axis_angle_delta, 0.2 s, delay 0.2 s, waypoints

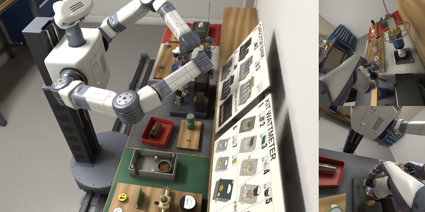R 525 -82 143, 0 1 -100, -83 56 0, 30, tips 15 25 124, 23 70 126, 6 70 125, -10 41 66, -22 39 59. L 524 120 144, 0 0 -100, 45 -89 0, 30, tips 15 -24 125, 24 -69 126, 7 -69 125, -10 -40 66, -21 -39 60. Base. Camera 673 -1025 986, -18 70 -69, 98 19 -7

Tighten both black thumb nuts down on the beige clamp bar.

right position: -0.1 -0.1 0.1; rotation: -0.03 -0.02 1.00 16.9; gripper: 3.0; thumb: 0.0 0.0 0.0; middle: 0.0 0.0 0.0; ring: 0.0 0.0 0.0; little: 0.1 0.0 -0.1
left position: 0.0 0.0 0.0; rotation: -0.01 0.00 1.00 15.9; gripper: 3.0; thumb: 0.0 0.0 0.0; index: 0.0 0.0 0.0; middle: 0.0 0.0 0.0; ring: 0.0 0.0 -0.1; little: 0.0 0.0 0.0
base: 0.0 0.0 0.0
